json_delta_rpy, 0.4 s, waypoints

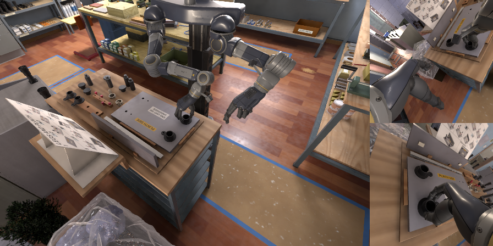R 434 176 912, 1 0 -100, 75 -66 0, 35, tips 15 19 124, 24 69 125, 5 70 125, -10 43 56, -22 41 51. L 450 441 1067, 0 0 -100, -79 62 0, 96, tips 15 12 123, 23 -106 124, 6 -106 125, -10 -40 66, -22 -39 60. Base. Camera 1001 509 1605, -57 -34 -75, -48 88 -4

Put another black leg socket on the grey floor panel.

{"right": {"position": {"x": -0.1, "y": 0.0, "z": 6.4}, "grip": 0.53, "thumb": {"thumb_x": 0.1, "thumb_y": -6.5, "thumb_z": 0.0}, "index": {"index_x": 0.1, "index_y": 11.0, "index_z": -0.1}, "middle": {"middle_x": 1.0, "middle_y": 9.6, "middle_z": -0.1}, "ring": {"ring_x": 0.0, "ring_y": -3.0, "ring_z": 3.0}, "little": {"little_x": 1.0, "little_y": -3.0, "little_z": 3.0}}, "left": {"position": {"x": -0.6, "y": -0.3, "z": 0.6}, "rotation": {"roll": 0.1, "pitch": 0.0, "yaw": 0.0}, "thumb": {"thumb_x": -0.1, "thumb_y": -0.3, "thumb_z": 0.1}, "index": {"index_x": -0.1, "index_y": -0.1, "index_z": 0.0}, "ring": {"ring_x": 0.0, "ring_y": -0.2, "ring_z": 0.2}, "little": {"little_x": 0.9, "little_y": 0.6, "little_z": -0.4}}, "base": {"forward": -0.2, "left": 0.0, "turn_left": 0.0}}
